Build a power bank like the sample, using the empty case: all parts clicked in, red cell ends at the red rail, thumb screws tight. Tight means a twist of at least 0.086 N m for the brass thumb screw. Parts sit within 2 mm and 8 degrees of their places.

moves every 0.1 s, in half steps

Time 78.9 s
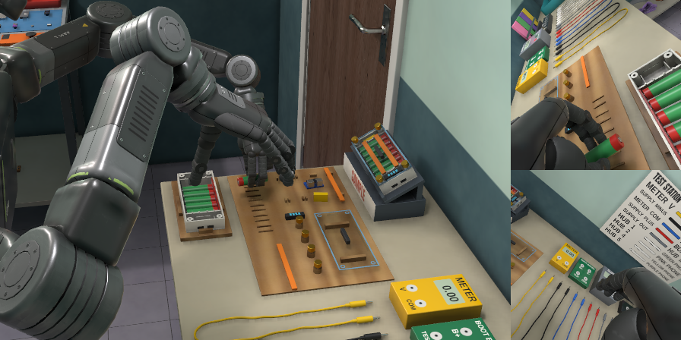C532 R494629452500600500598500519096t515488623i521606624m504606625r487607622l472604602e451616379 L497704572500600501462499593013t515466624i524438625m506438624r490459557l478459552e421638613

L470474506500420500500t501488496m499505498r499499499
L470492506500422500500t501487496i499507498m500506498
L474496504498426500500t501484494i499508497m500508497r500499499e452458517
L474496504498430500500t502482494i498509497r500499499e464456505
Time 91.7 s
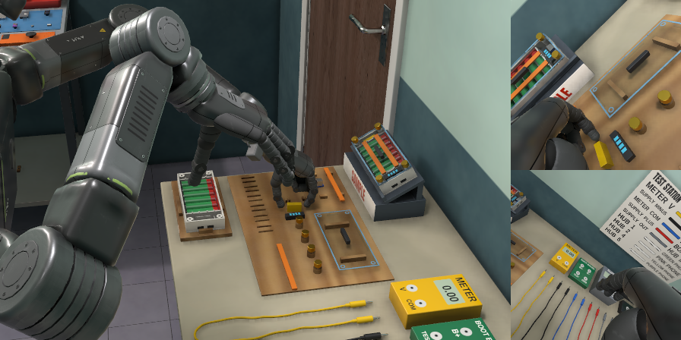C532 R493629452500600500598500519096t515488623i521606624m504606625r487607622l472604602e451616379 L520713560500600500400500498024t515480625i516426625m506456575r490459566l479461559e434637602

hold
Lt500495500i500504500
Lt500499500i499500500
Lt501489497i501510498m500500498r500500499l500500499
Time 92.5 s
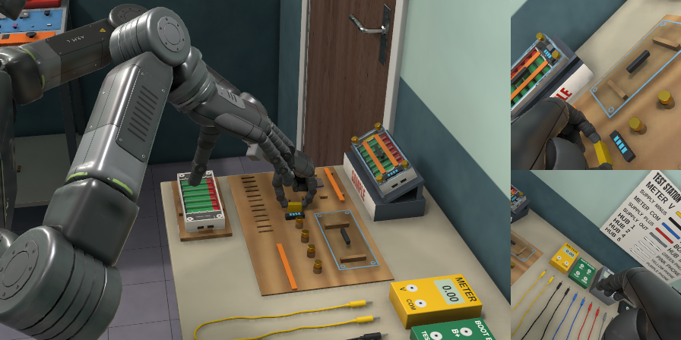C532 R494629452500600500598500519096t515488623i521606624m504606625r487607622l472604602e451616379 L520713560500600500400500498013t515472624i516432625m506457573r490460565l479461559e434637602

L498494500t502480493i503520493m500500497r500500497
L498480500t501482495i502519495m500500497r500500497l500500498
L496460502t501484495i501517495m500500497r500500497l500500498
L478444510500498500500t501485496i501516496m500500497r500500497l500499498e476466518
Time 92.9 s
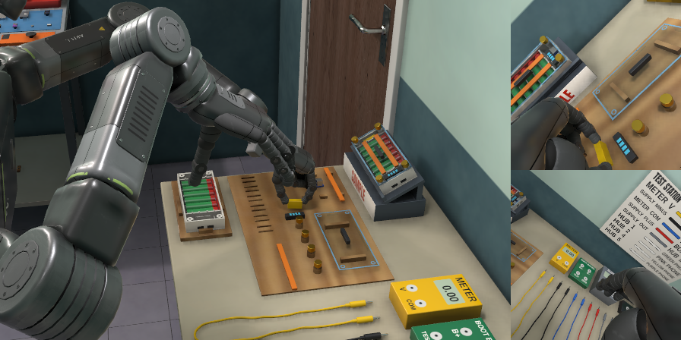C532 R494629452500600500598500519096t515488623i521606624m504606625r487607622l472604602e451616379 L520710560500600500400500498012t515472624i515432625m506456569r490460561l479461555e434635603

L446438521500496500500t501488497i501512497m500500497r500500497l500499498
L418448533500494500500t501492498i502509498m500500497l500499498
L401472543498492500500t501494499i502506499m500500497r500499498l500499498
L393490546498490502500t501496499i501504499m500499498
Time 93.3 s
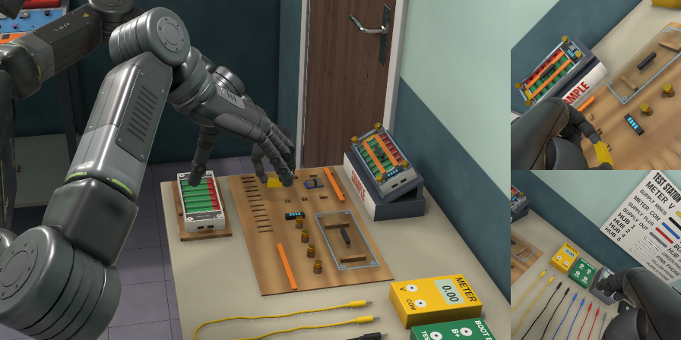C532 R493629452500600500598500519096t515488623i521606624m504606625r487607622l472604602e451616379 L507700566501600500400501494013t516472624i516432625m506456565r490460558l479459553e422630612

L391498546500490502500t500496499m500499500r500498500e403502555
L391498544500492502500t500495499m500500502l500500501e399504549
L391498544500492502500t501492498i501508498m500500501e397510541
L391502544500492502500t501487497i501513497r499500499l501500500
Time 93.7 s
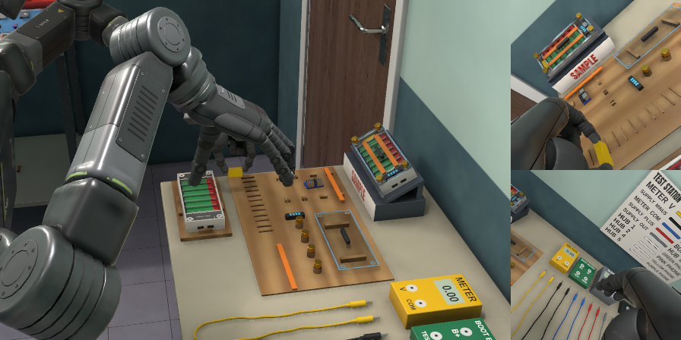C532 R493629452500600500598500519096t515488623i521606624m504606625r487607622l472604602e451616379 L486700575500600499401500488014t516473624i515432625m506456565r490458558l478459553e402631622

L391502544500492502500t501485496i502514496m500499498r499499498l500500499
L407510539500492502500t501484496i502515496
L434518527t501486497i502513497l500499499
L464518515t501487497m500500499
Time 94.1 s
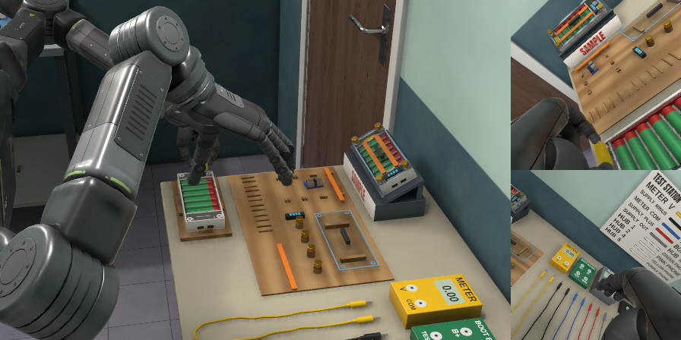C532 R493629452500600500598500519096t515488623i521606624m504606625r487607622l472604602e451616379 L468702582500600499402500483013t516472624i515432625m506455563r490457557l478459552e383637626

L486512506t501489497i502511497r500500499
L496502500t500492498i501508498
Lt500495499i500506499
Li500505499m500500501r500500501
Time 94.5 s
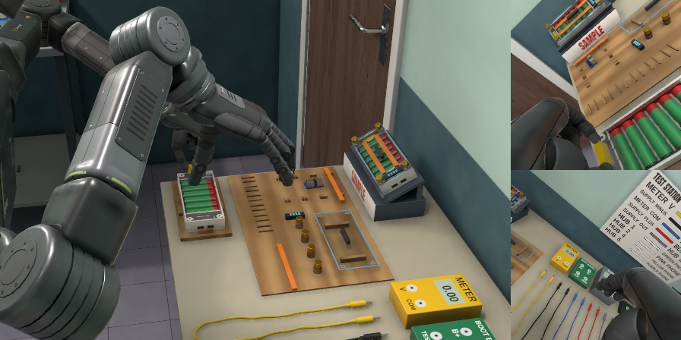C532 R493629452500600500598500519096t515488623i521606624m504606625r487607622l472604602e451616379 L466703583499600499402499483014t515472624i515432625m506455563r490457556l478458551e380638626

Lm500500502l501501501
Lt500496499i501504499m500501503r500501502l501501502
L502500500498498502500t500498500i500502500m500501503r500501503l501501502
L502506498494496502500m500501503r500501503l500501503
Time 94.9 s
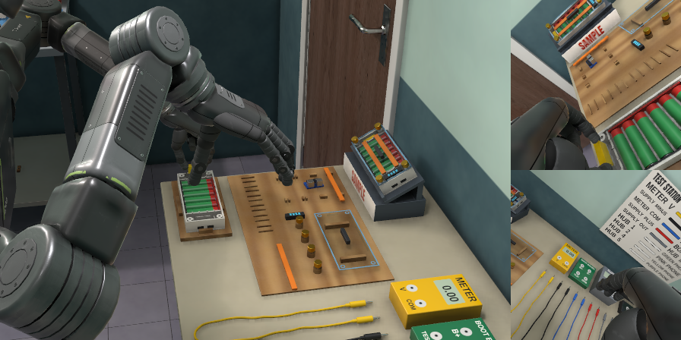C532 R493629452500600500598500519096t515488623i521606624m504606625r487607622l472604602e451616379 L466703583499600499402499482014t515473624i515431625m506456566r490458558l479459553e381638626

L502510498492498502500t501495499i501505499l500501502
L500514500t500496499i501505499
L500510500
L498506498t500497499i500503499m500500501r500500501
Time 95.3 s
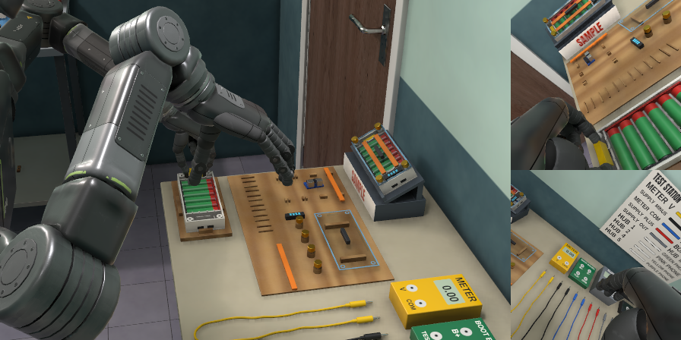C532 R493629452500600500598500519096t515488623i521606624m504606625r487607622l472604602e451616379 L467706583498600495402497482014t515473625i515431625m506456568r490459560l478460555e381638626

L500502498m500500502l501500501
Lt500496499i500504499
L500500500t501492498i501508499
Lt501487497i502513498m500499498r500500498l500499498
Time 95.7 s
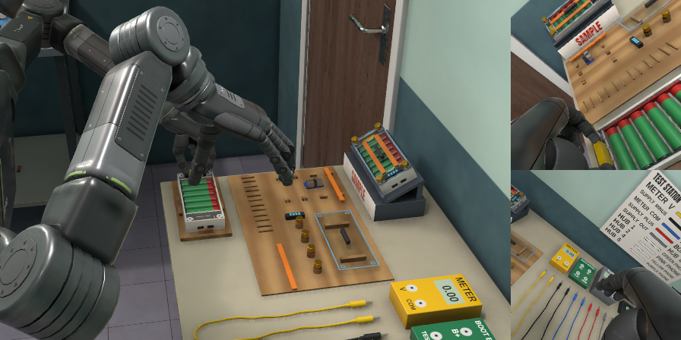C532 R493629452500600500598500519096t515488623i521606624m504606625r487607622l472604602e451616379 L467707583498600495402497482014t515473624i515432625m507457569r490459561l479460556e381638626

Lt501484496i502515496m500500497
Lt501487497i502513497m500500497r500499497l500499498
Lt501491498i501509498m500500497r500499497l500499498
Lt500494499i500506499
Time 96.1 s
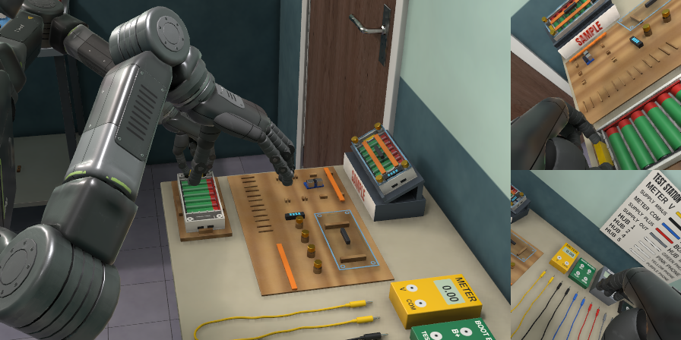C532 R493629452500600500598500519096t515488623i521606624m504606625r487607622l472604602e451616379 L467707583498600495402497482013t516472624i515432625m507456566r490458558l478459553e381638626

L498498498t500495499i500504499m500499500r500500499
Lt500496499i500503499m500500502r500501502l501501501
Lt500496499m500500503r500501503l501501502
L498498500t500497500i500503500m500501503r500501503l501501503
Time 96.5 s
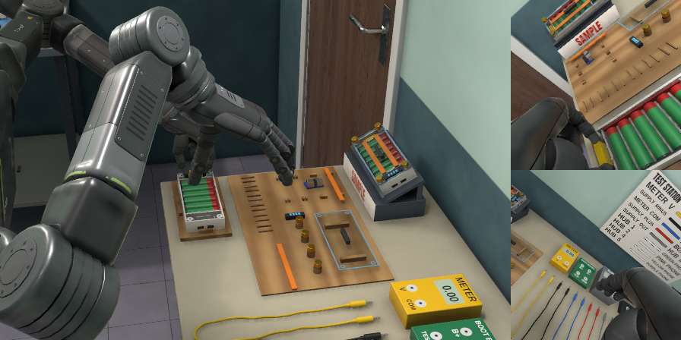C532 R493629452500600500598500519096t515488623i521606624m504606625r487607622l472604602e451616379 L467707583498600495402497482014t515473624i515432625m507456566r490458558l479459553e381638626

Li500502500m500500503r500501503l500501503
Lt500496499i501503499
Lt500499500i501501500m500500503r500500502
Li500501500m500500501r500500501
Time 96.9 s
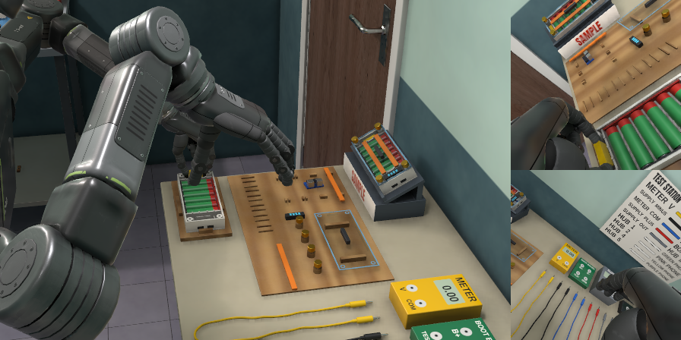C532 R493629452500600500598500519096t515488623i521606624m504606625r487607622l472604602e451616379 L467707583498600495402497482014t515473625i515431625m507456570r490459562l478460556e381638626

Lt500500501i499500500m500500499r500500499l500500499
Lt500501500i499499500m500500498
Lt500502500i500498500
Lt500503499i500497500
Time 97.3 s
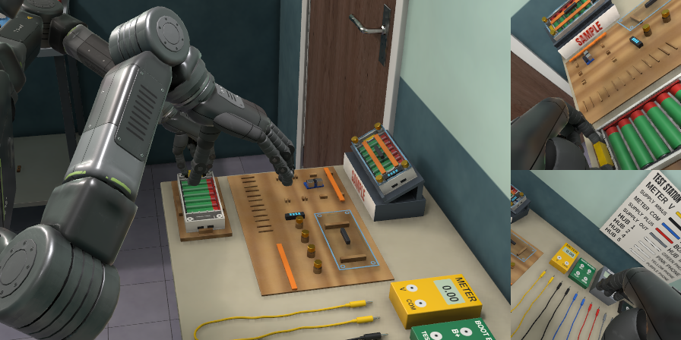C532 R493629452500600500598500519096t515488623i521606624m504606625r487607622l472604602e451616379 L467706583498600495402497482016t515475625i515431625m507457569r490459561l478460555e381638626

Lt500503499i500496500
Li499495500
hold
L500496498i499494501
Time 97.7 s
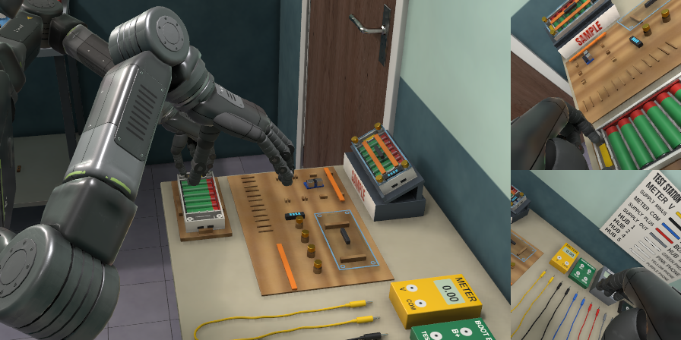C532 R493629452500600500598500519096t515488623i521606624m504606625r487607622l472604602e451616379 L466707583498600495402497482020t515478624i515430625m507457568r490459561l478460555e381638626

L500494500i500494501
L494490498502500506500t500500501i500494501
L482492494504500518500t500501500i501500500m500500501r500500501l501500501
L476494492504500526500i500504500m500500503r500500502l501500502
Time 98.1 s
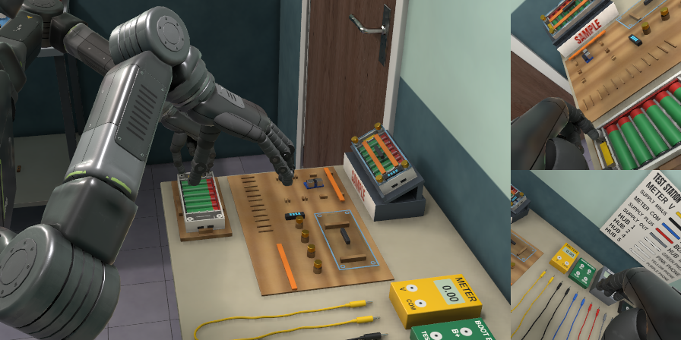C532 R493629452500600500598500519096t515488623i521606624m504606625r487607622l472604602e451616379 L465705583494600496402493482023t515478625i515424626m507457569r490459562l478460556e382638626

L480498492500500528500m500500504l501501502
L488500496498500520500m500500504r500500502l500500502
L494498498498500510500t500499500r500500502l500500502
Lr500500502
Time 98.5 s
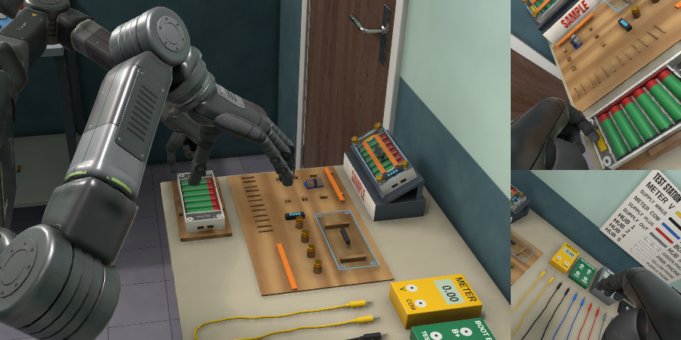C532 R493629452500600500598500519096t515488623i521606624m504606625r487607622l472604602e451616379 L462706582480598496404480481021t515478624i515428626m507457573r490460564l479461558e385636626

Ll500500501
Lr500500501
L500500498
L498502498
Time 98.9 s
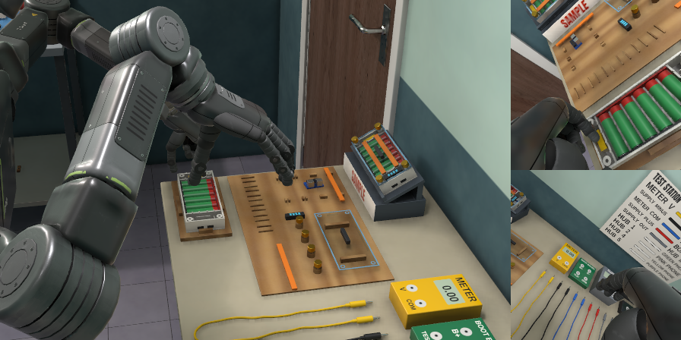C532 R493629452500600500598500519096t515488623i521606624m504606625r487607622l472604602e451616379 L462705582480598496404479482020t515478624i515428626m507457573r490460566l479461559e386636626

L496506496
L496508498m499500501
L498508498
L498508500i500501499
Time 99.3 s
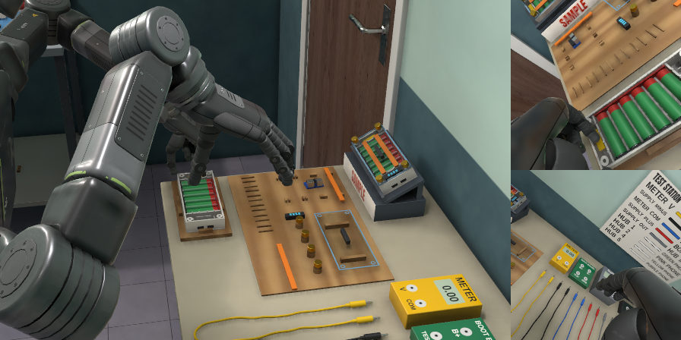C532 R493629452500600500598500519096t515488623i521606624m504606625r487607622l472604602e451616379 L462707581480598496404480482020t515478624i515429626m506457574r490460566l479461559e386636626

L498508498500500502500
hold
hold
L494498498i501499501
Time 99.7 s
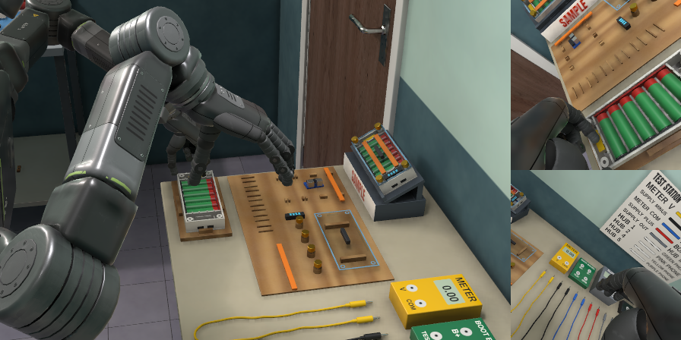C532 R493629452500600500598500519096t515488623i521606624m504606625r487607622l472604602e451616379 L462707581480598496404480481020t515478624i515430625m506457574r490460566l479461559e386636626

L494490498e500492500
L496480498
L500474500
hold
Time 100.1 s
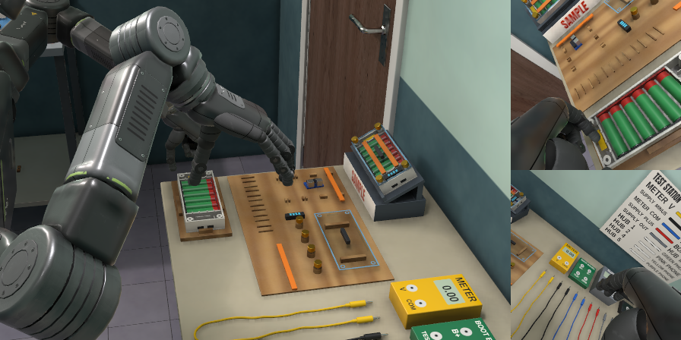C532 R493629452500600500598500519096t515488623i521606624m504606625r487607622l472604602e451616379 L461704581480598496404479482020t515478624i516428626m506457574r490460566l479461559e385635626

L498492500
hold
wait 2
L516490500500500498500t500504500i499496500
L538484501500498496500
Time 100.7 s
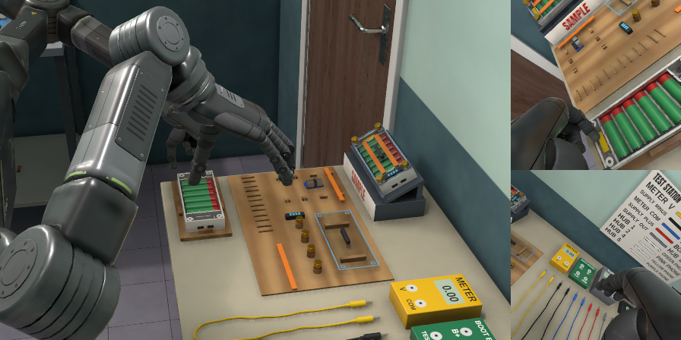C532 R493629452500600500598500519096t515488623i521606624m504606625r487607622l472604602e451616379 L463703582480598496404480482023t515479624i515426626m506457574r490460566l479461559e386635626

L568486503502498494500
L590494503502498492500
L606498504502498490500e584480477
L610500504502498490500e584484473
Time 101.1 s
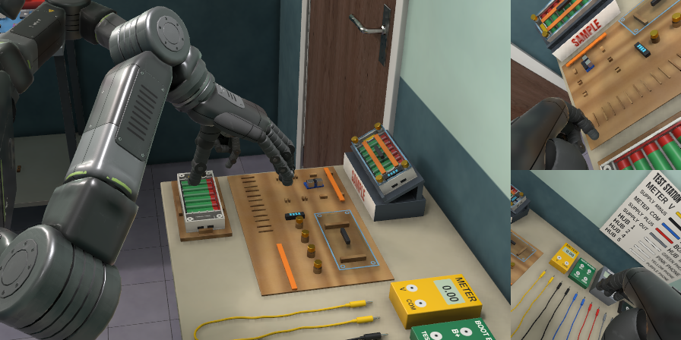C532 R493629452500600500598500519096t515488623i521606624m504606625r487607622l472604602e451616379 L481702582485599496403484480026t515481624i515424626m506457574r490460566l479461559e398632623

L610498506502498490500e582486469
L608498506502496490500e578494467
L608498506502496488500e575500465
L608498506504498488500e575504461
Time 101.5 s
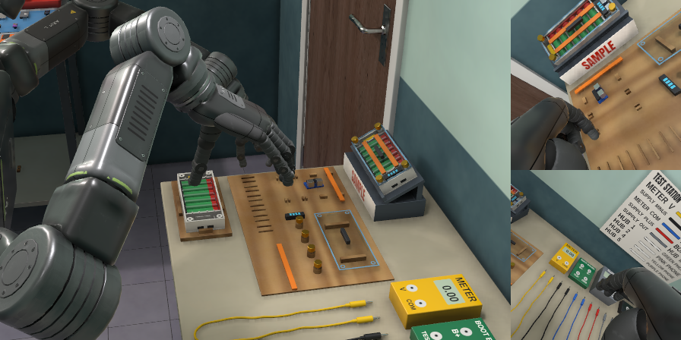C532 R494629452500600500598500519096t515488623i521606624m504606625r487607622l472604602e451616379 L503702583491600497403490478026t515481624i515424626m506457574r490460566l479461559e414630616

L606500506504498488500e573504457
L606500504502498490500
L606504506502496490500
L600510505502496490500
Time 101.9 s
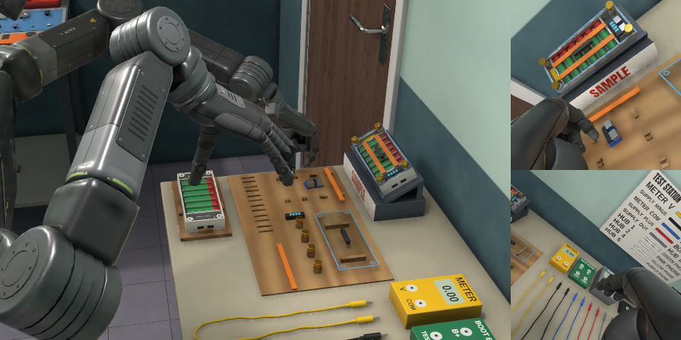C532 R494629452500600500598500519096t515488623i521606624m504606625r487607622l472604602e451616379 L521703584496600499403495477026t515481624i515424626m506457574r490460566l479461559e428632607

L572520503502498490500
L542528503
L516522502
hold
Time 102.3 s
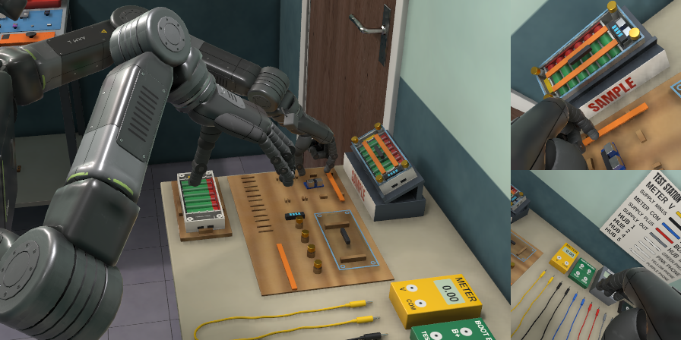C532 R494629452500600500598500519096t515488623i521606624m504606625r487607622l472604602e451616379 L532708585499600499403499476026t515481624i515424626m506457574r490460566l479461559e435637601

hold
hold
hold
L498508498502496500500
L498518498502492498500
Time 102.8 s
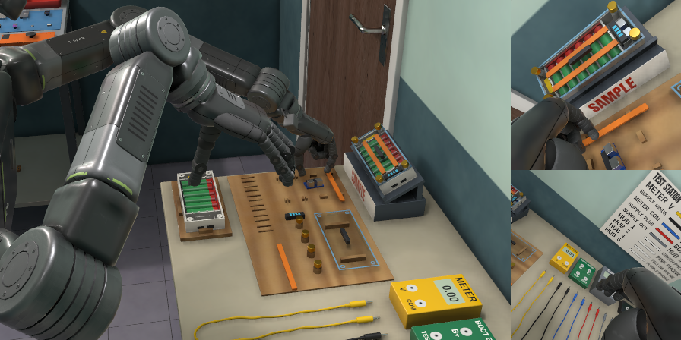C532 R493629452500600500598500519096t515488623i521606624m504606625r487607622l472604602e451616379 L532708585500600500403500475026t515481624i515424626m506457574r490460566l479461559e436637601

L498524496
L498520498
L498514500e508500492
L498506502e506498494
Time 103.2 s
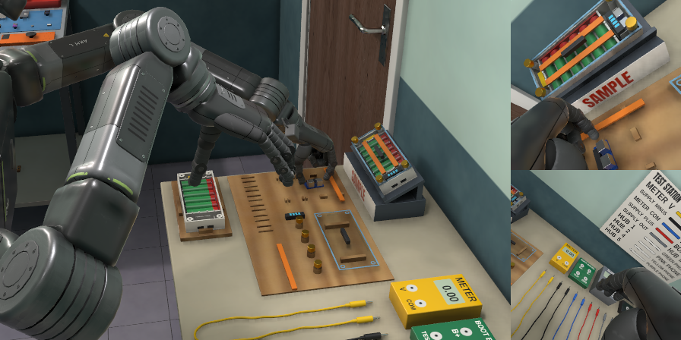C532 R494629452500600500598500519096t515488623i521606624m504606625r487607622l472604602e451616379 L532713584500600500404500472026t515481624i515424626m506457574r490460566l479461559e437639600

L500500500500500500500
hold
hold
hold
Lt500496500i500503500
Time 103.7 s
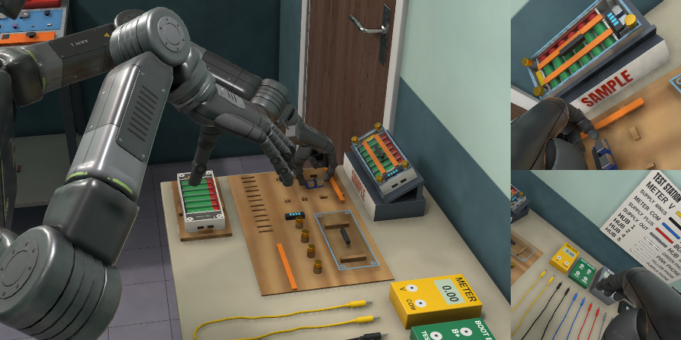C532 R494629452500600500598500519096t515488623i521606624m504606625r487607622l472604602e451616379 L532713584500600500404500472026t515481624i515424626m506457574r490460566l479461559e437639600

Lt500494500i500506500
hold
Lt500495499i500506499
Lt501484496i502516496m500500498r500500498l500500498
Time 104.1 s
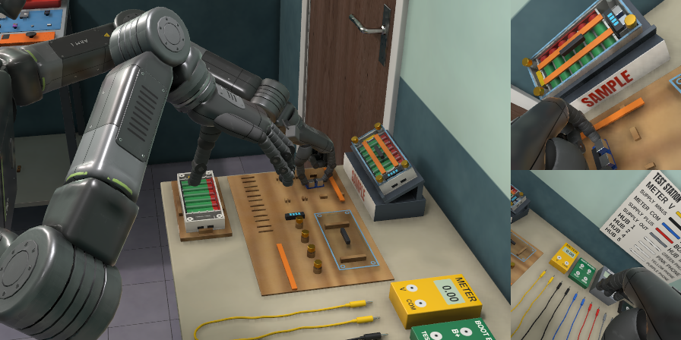C532 R493629452500600500598500519096t515488623i521606624m504606625r487607622l472604602e451616379 L532713584500600500404500472018t515476624i515429626m506457574r490460566l479461559e437639600

Lt502479494i503521494m500500497r500500497l501500497
Lm500500497
Lm501500497r500500497l501499497
L498496500t502483496i502517495m501500497r500500497
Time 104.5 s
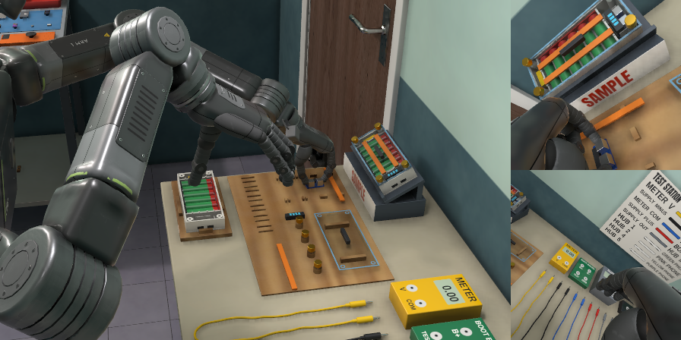C532 R494629452500600500598500519096t515488623i521606624m504606625r487607622l472604602e451616379 L532713584500600500404500472015t515474624i516431625m506457571r490460562l479461556e437639600

L498494500t501485496i501515496m500500497r500500497l500500498
L498488500t501488497i501513497m500500497r500500497l500500498
L496470498t501490498i501510498m500500497l500500498
L488450494t501493499i501508499m500500497r500499497l500499498
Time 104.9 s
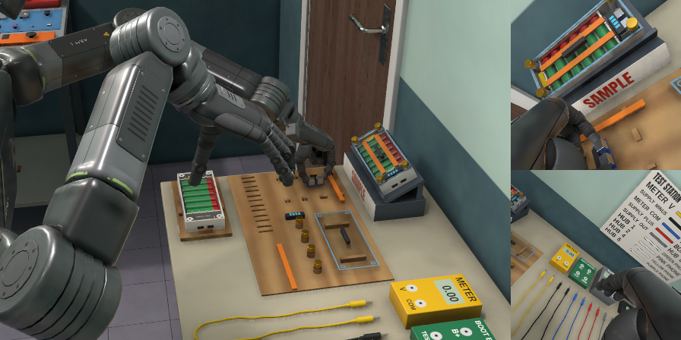C532 R494629452500600500598500519096t515488623i521606624m504606625r487607622l472604602e451616379 L532712584500600500404500472015t515474624i515431625m507457567r491460559l479460553e437638600

L464438477500502500500t501495499i501506499
L439440459t500497499i500504499m500499499r499498499
L417460441500504500500t500497499i500503499m500499501r499499501l500500501e460462531
L405480433t500498500i500502500m500499503r500500503l500500502
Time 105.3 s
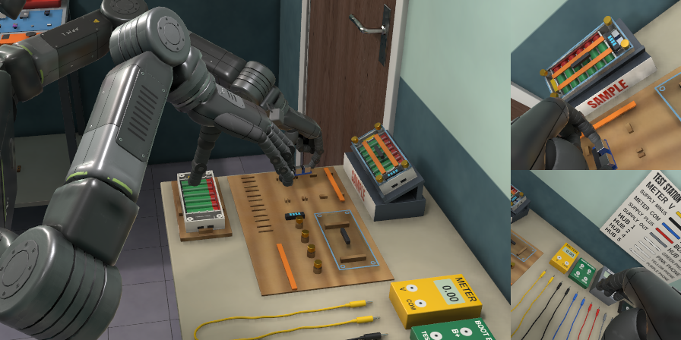C532 R493629452500600500598500519096t515488623i521606624m504606625r487607622l472604602e451616379 L525701579501600500404501473017t515475624i515431625m507456565r490458557l479459552e430631606

L401496431500504502500t500496499i501504499m500500503l500501503
L401498431498504502500t500491498i501508498m500500501r500500501l500500501
L403500431498506502500i501508498m500500498r500499498l500499499e476490516
L401500431t500490498i501509498m500500497l501499498
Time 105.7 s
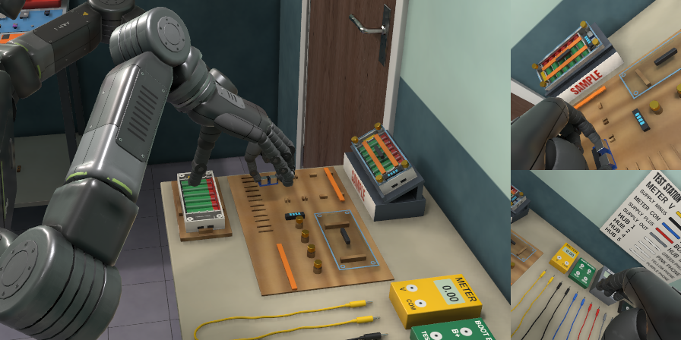C532 R494629452500600500598500519096t515488623i521606624m504606625r487607622l472604602e451616379 L504700564501600500403501476016t515475624i515431625m507456567r490458559l478459554e423628610

L401500429500504502500t501487497i502512497r500499498l500499498
L401500431500504502500m500499498r500499498
L403502431500506502500l500500499e502500500
L407506435t501488497e510496494
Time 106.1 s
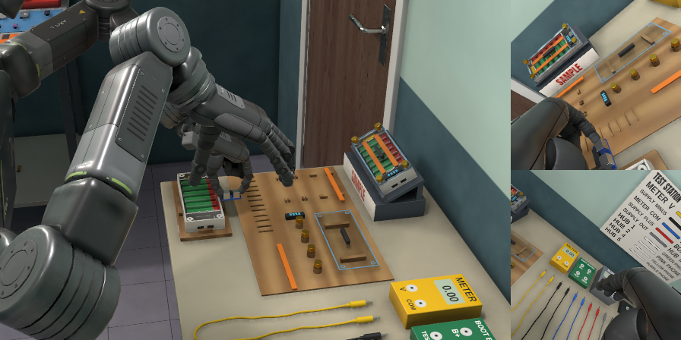C532 R493629452500600500598500519096t515488623i521606624m504606625r487607622l472604602e451616379 L485700551500600500402500479016t515474624i515431625m507455564r490457557l478458552e422628611

L427514447500504500500
L452518465
L474516484
L490506496498500502500t501489498i501511498m500500499
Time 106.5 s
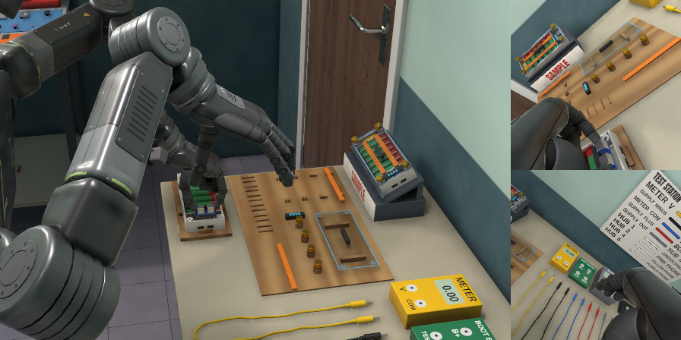C532 R494629452500600500598500519096t515488623i521606624m504606625r487607622l472604602e451616379 L474703543501600500402501481016t515474624i515431625m507455563r490457556l478459551e425629609

L498500500
hold
L498498500t501492498i501509498
L498500500504500500500t501495499i501505499m500500501
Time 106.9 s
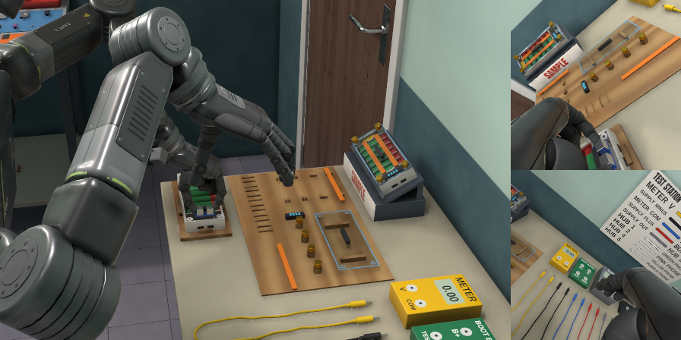C532 R494629452500600500598500519096t515488623i521606624m504606625r487607622l472604602e451616379 L474703543500600500402500481016t515474624i515431625m507455563r490457556l478459551e425630610

L498506498510500500500t501497499i501504499m500501502r499501501l501500501
L498510498510500500500t500498500i500503500m500501503r500501502l501501502
L498514498506500500500t500498500i500502500m500501504r500501503l501501503
L496512500t500494499i500505499l500501502
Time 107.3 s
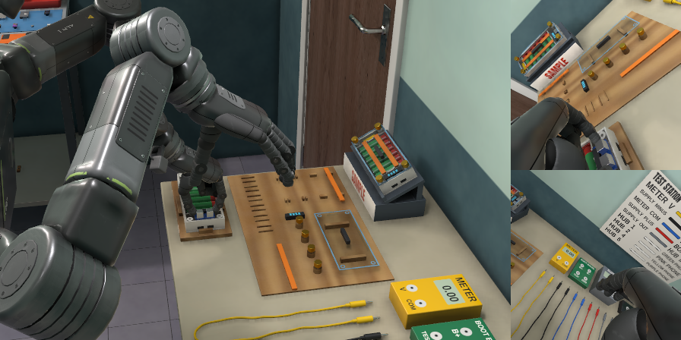C532 R494629452500600500598500519096t515488623i521606624m504606625r487607622l472604602e451616379 L474705543500600505402501481017t515476624i515430626m507456566r490458559l479459553e428630607

L496508500t500495499i500504499
L498502500r500500501
Lt500497499m500500501r500501501l500500501
Lm500500502r500501502
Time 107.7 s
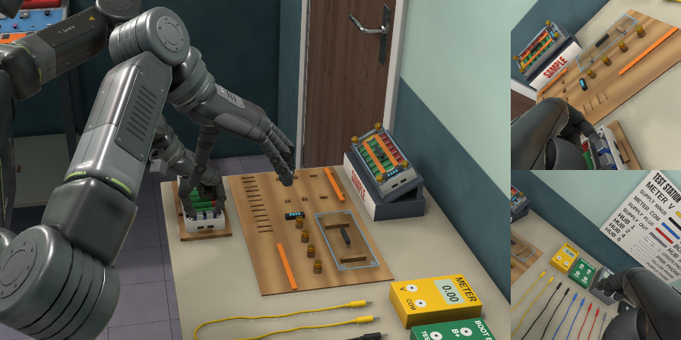C532 R493629452500600500598500519096t515488623i521606624m504606625r487607622l472604602e451616379 L474706543500600505402501481017t515475624i515430625m507456568r490459560l478460555e428631607

Lt501498500i501503500m500500503r500501502l501500502
Lt501495500i501506499
Lt501494499m499500500l501500500
Lt500498500i500502500m500500499r500500499l500500499
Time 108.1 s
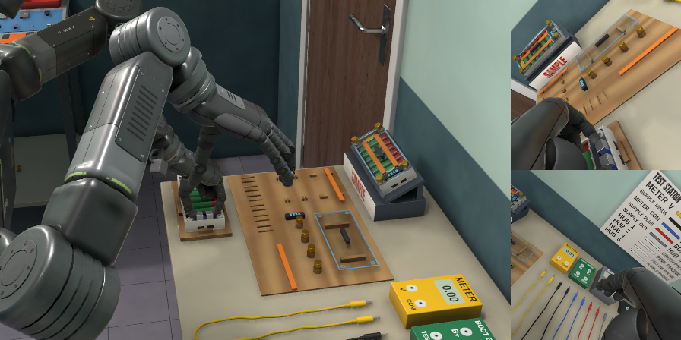C532 R493629452500600500598500519096t515488623i521606624m504606625r487607622l472604602e451616379 L474706543500600505402501481016t515475624i515431626m506457570r490459562l479460556e428631607

Lt500501500i500499500l499500499
Lt500502500i500498500
Lt500503500i500497500
hold
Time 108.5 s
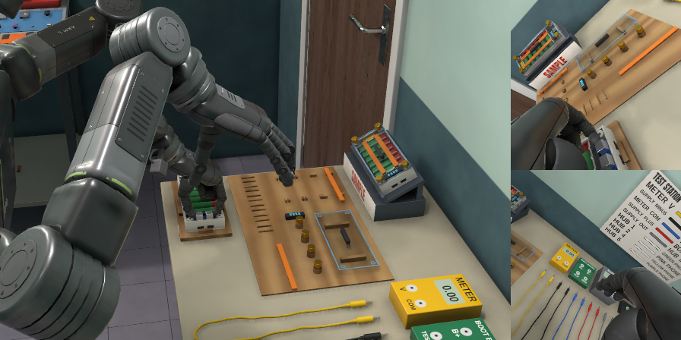C532 R493629452500600500598500519096t515488623i521606624m504606625r487607622l472604602e451616379 L474706543500600505402501481018t515476624i515430625m507457569r490460561l478460555e428631607

hold
Li499496500
Lt500502500
Li499495500
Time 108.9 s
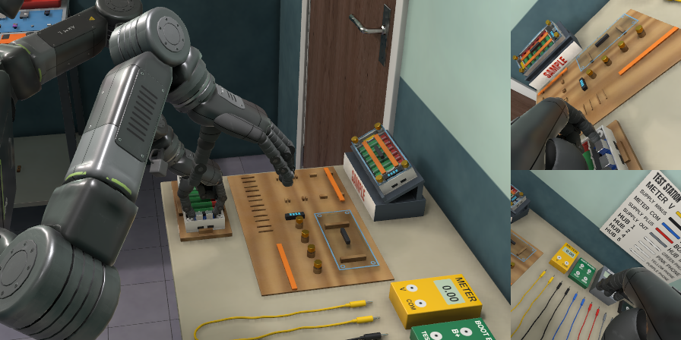C532 R493629452500600500598500519096t515488623i521606624m504606625r487607622l472604602e451616379 L474706543500600505402501481019t515477624i515430625m507457569r490460561l478460555e428631607

hold
hold
L498498500
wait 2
L498496502498502500500t500495500i501505500m500500505r500500505l501501504
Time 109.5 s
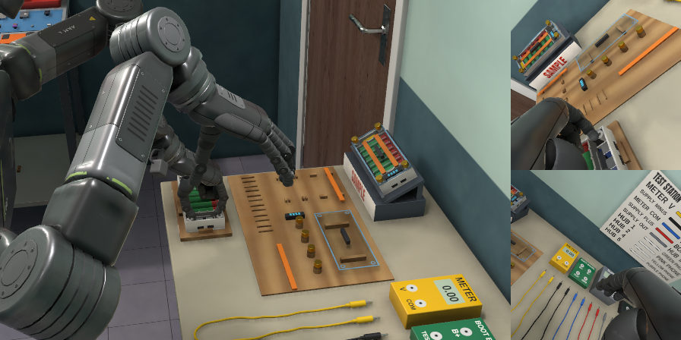C532 R494629452500600500598500519096t515488623i521606624m504606625r487607622l472604602e451616379 L474706543500600505402501481023t515479624i514426625m507457569r490460561l478460555e428631607

L498496502496502500500t500489500i501511500
L498498502494502500500t500489500i500499500
L498502500492502498500t500490500i500495500
L498508500t501488496i502516496m500500499r500500499l500500499
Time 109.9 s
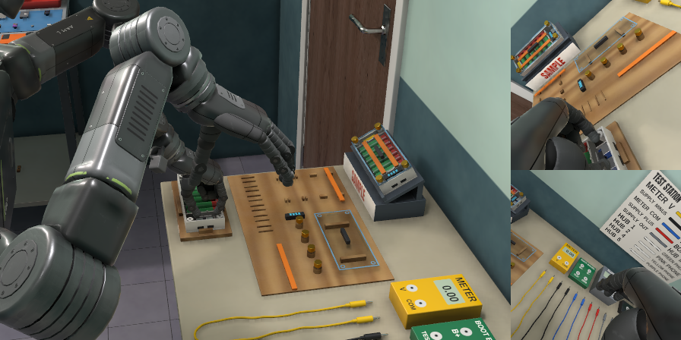C532 R493629452500600500598500519096t515488623i521606624m504606625r487607622l472604602e451616379 L474707543500600501402501482008t515466624i515428625m507457574r490460566l479461559e426631609

L498510502498500500500t503475489i505534488m500500497r500500497l500500498
L496514500t505468481i508543479m500500497l501500497
L498510500t504475485i504527484m500500497r500500497l501499497e506502494
L498508500t500512505i496488504m499500503r500500503l500500502e504500498
